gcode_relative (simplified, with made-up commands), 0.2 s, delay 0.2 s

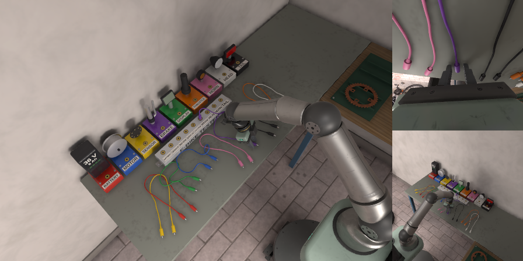R 544 -52 18, -38 -16 -91, 39 -92 0, 28. Camera 277 479 1117, 39 -32 -86, -72 -69 -7

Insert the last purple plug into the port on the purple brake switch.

G91 G1 X0.2 Y-0.3 Z-0.1 A-0.9 B2.6 C-0.1 S28.4
